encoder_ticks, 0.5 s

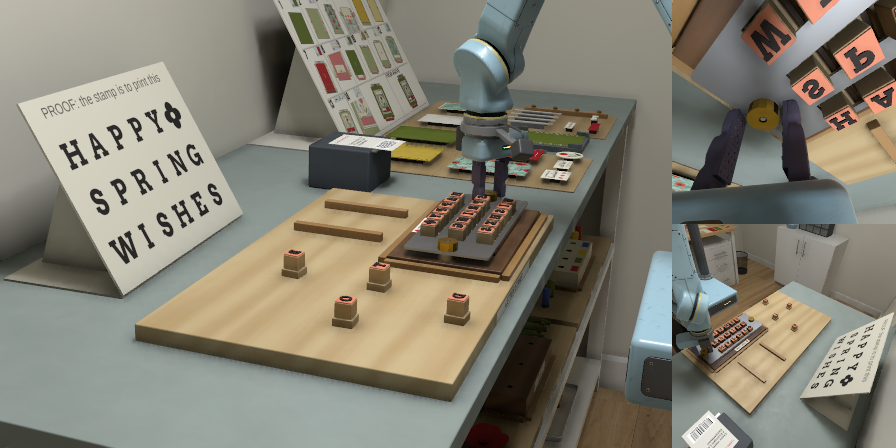R joints 18 30 -6 125 -1 30 -7, 436 -154 880, -1 1 -100, 49 87 0, 35. Torso joints 506. Camera 135 1245 1287, 34 -89 -31, -93 -36 2
2252,2392,1985,3468,2037,2389,1971,35,506

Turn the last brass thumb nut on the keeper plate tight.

2426,2381,2184,3504,1813,2371,1443,35,506
